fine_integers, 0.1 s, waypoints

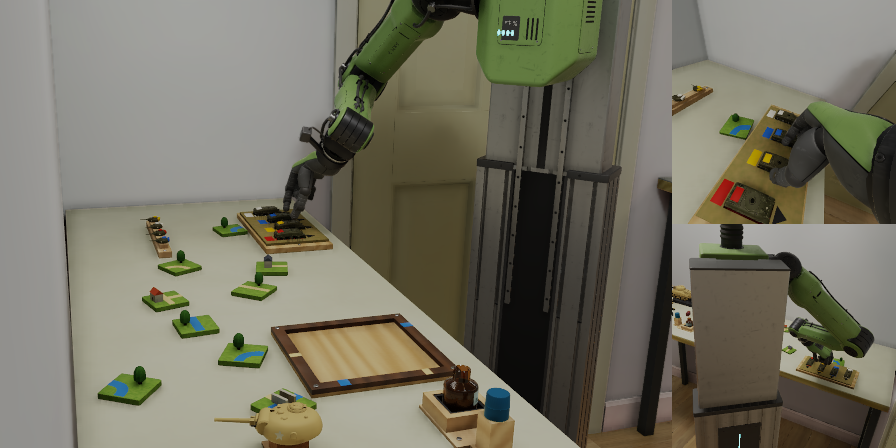R 173 -427 58, 25 -24 -94, -63 -78 3, 24, tips 15 20 124, 15 75 125, 6 43 74, -10 40 66. Base. Camera 1460 450 463, -83 -50 -27, -52 85 3
17334,-42722,5794,27899,-9840,4856,2448,1487,1958,12440,1521,7467,12548,597,4345,7378,-1001,3987,6590,0,0,0

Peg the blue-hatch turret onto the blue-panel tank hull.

17334,-42722,7194,27761,-9641,4976,2440,1471,1971,12439,1462,7452,12548,620,4393,7287,-998,3987,6546,4,0,-3
